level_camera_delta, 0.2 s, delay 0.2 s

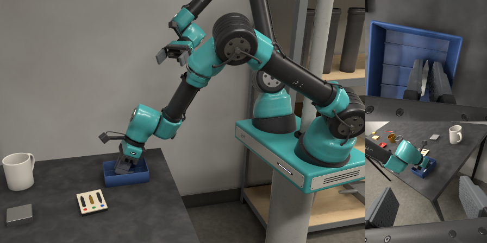R -46 345 1408, -48 32 -81, -85 7 53, 94. L -202 632 1080, -43 90 -10, -24 0 97, 14. Camera 656, 0 39 92, 100 0 0

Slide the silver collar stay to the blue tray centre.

R500500500 L500499500500500500496
